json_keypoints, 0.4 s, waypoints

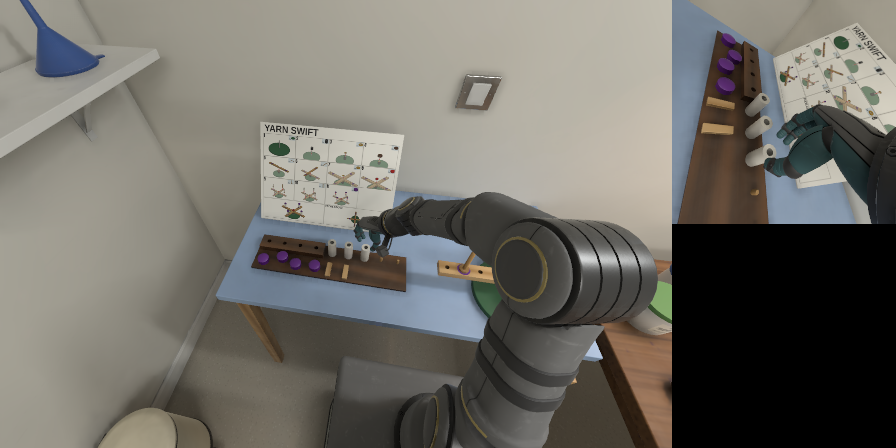R 460 162 89, 0 0 -100, 65 76 0, 32, tips 13 17 104, 18 61 105, 3 62 105. Base. Camera 16 172 682, 64 11 -76, 17 -99 0
{"arm": {"points": [460.9, 161.9, 209.0, 443.6, 142.0, 89.1, 477.4, 181.5, 89.0], "thumb": [13.1, 17.0, 104.3], "index": [18.0, 61.4, 105.2], "middle": [3.3, 61.6, 105.4]}, "base": [0.0, 0.0, 0.000]}

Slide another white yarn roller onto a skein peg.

{"arm": {"points": [461.0, 161.9, 175.5, 444.0, 142.2, 55.6, 477.3, 181.2, 55.4], "thumb": [13.3, 16.9, 104.3], "index": [18.0, 61.5, 105.2], "middle": [3.3, 60.9, 105.3]}, "base": [0.2, 0.0, 0.000]}
